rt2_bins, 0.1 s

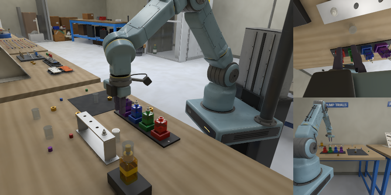R 566 216 146, -1 0 -100, 43 -90 0, 21. Base. Camera 637 818 448, -23 -89 -40, -97 24 2

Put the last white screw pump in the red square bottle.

0 140 136 126 128 128 128 182 128 128 128
